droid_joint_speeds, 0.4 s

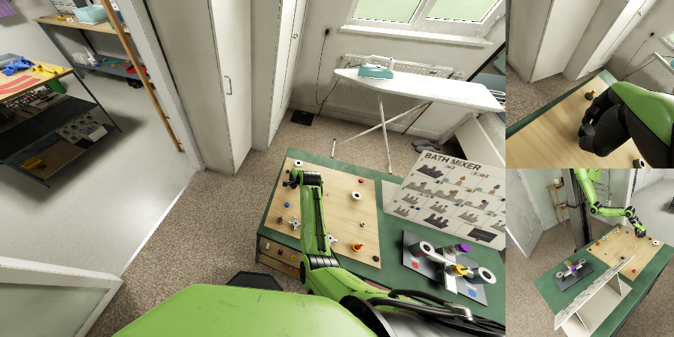R joints 15 0 85 -63 -1, 576 -151 33, 0 0 -100, 100 1 0, 17, tips 15 30 124, 24 63 125, 6 61 125, -10 40 59. Torso joints 786. Base. Camera 124 6 734, 60 5 -80, 9 -100 0

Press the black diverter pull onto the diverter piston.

[0.05, 0.24, 0.35, -0.41, 0.38, 0.98, 0.000, 0.000, 0.000, 0.000, 0.000, 0.000, 0.000, 0.000, 0.000, 0.000, 0.003, -0.004, 0.000, 0.000, 0.000, 0.000]
